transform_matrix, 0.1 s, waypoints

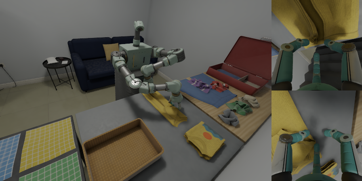R 588 86 837, 8 40 -91, 76 56 32, 44, tips 0 -30 147, 26 15 147, -26 15 147. L 295 20 835, 1 34 -94, -2 -94 -34, 44, tips 0 30 146, 26 -15 147, -26 -15 147. Base. Camera 946 -623 1492, -64 47 -61, 54 84 8
right matrix: -0.640 0.763 0.083 0.588 0.723 0.563 0.401 0.086 0.259 0.317 -0.912 0.837; gripper: 0.044; thumb: 0.000 -0.030 0.147; index: 0.026 0.015 0.147; middle: -0.026 0.015 0.147
left matrix: 1.000 -0.017 0.008 0.295 -0.018 -0.939 0.343 0.020 0.002 -0.343 -0.939 0.835; gripper: 0.044; thumb: 0.000 0.030 0.146; index: 0.026 -0.015 0.147; middle: -0.026 -0.015 0.147
base: 0.000 0.000 0.000

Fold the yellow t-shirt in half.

right matrix: -0.688 0.721 0.076 0.585 0.686 0.613 0.393 0.083 0.237 0.323 -0.916 0.841
left matrix: 1.000 0.000 0.002 0.296 -0.001 -0.942 0.335 0.021 0.002 -0.335 -0.942 0.837
base: 0.000 0.000 -0.001
